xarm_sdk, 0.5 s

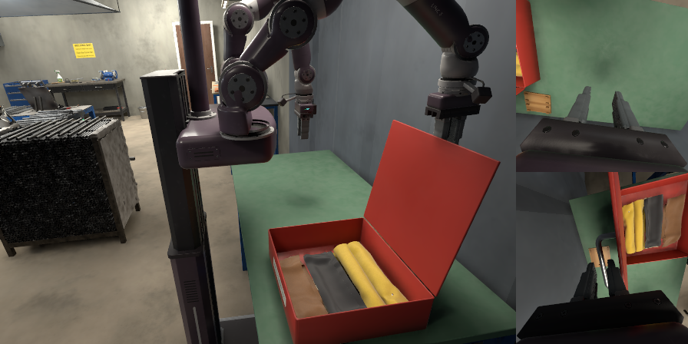R 525 -264 396, 5 1 -100, -100 -2 -5, 22. L 304 205 308, -1 1 -100, 0 100 1, 40. Base. Camera 18 -867 631, 9 91 -40, 99 -12 -4
right.set_servo_cartesian([524.9, -264.1, 396.2, -177.0, 0.4, -88.7])
right.set_gripper_position(198)
left.set_servo_cartesian([303.6, 204.9, 307.8, 179.5, -0.6, 179.8])
left.set_gripper_position(365)
base.move(0.0, 0.0, 0.0)

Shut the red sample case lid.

right.set_servo_cartesian([525.7, -264.1, 381.7, -177.0, 0.4, -88.7])
right.set_gripper_position(199)
left.set_servo_cartesian([303.7, 204.8, 307.9, 179.5, -0.6, 179.8])
base.move(0.1, 0.0, 0.0)
